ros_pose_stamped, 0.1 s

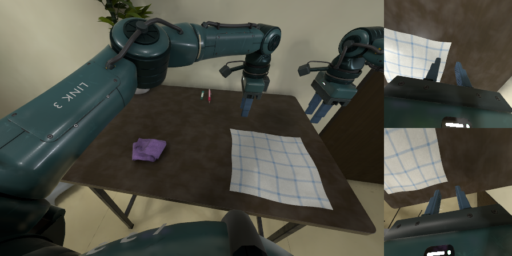R 584 -254 852, 0 0 -100, 100 8 0, 36. L 563 -42 851, 0 -1 -100, 100 8 0, 36. Base. Camera 109 21 1157, 71 19 -68, 26 -97 0
right_pose: {position: {x: 0.5836, y: -0.2544, z: 0.8524}, orientation: {x: -0.678, y: -0.735, z: -0.001, w: 0.002}}
right_gripper: {position: 0.0357}
left_pose: {position: {x: 0.5629, y: -0.0421, z: 0.8508}, orientation: {x: 0.678, y: 0.735, z: -0.003, w: 0.005}}
left_gripper: {position: 0.0358}
base: {forward: 0.0000, left: 0.0000, turn_left: 0.000}

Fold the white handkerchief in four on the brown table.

right_pose: {position: {x: 0.5819, y: -0.2532, z: 0.8459}, orientation: {x: -0.679, y: -0.734, z: 0.001, w: 0.003}}
left_pose: {position: {x: 0.5621, y: -0.0407, z: 0.8442}, orientation: {x: 0.680, y: 0.733, z: -0.005, w: 0.003}}
base: {forward: 0.0000, left: 0.0001, turn_left: 0.000}
